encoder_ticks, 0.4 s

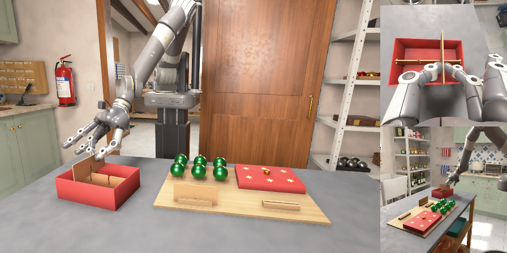R joints -39 44 -43 125 145 26 -46, 665 -31 115, 64 -14 -75, -13 -99 8, 0, tips 0 -13 175, 30 103 173, 0 7 177, -30 103 173. Torso joints 855. Camera 1202 390 370, -95 -20 -24, -21 98 3
1608,2550,1563,3467,3703,2339,1529,0,0,-13,175,30,103,173,0,7,177,-30,103,173,855

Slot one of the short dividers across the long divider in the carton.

1595,2631,1554,3454,3707,2400,1547,0,0,4,167,30,108,170,0,-18,164,-30,108,170,854
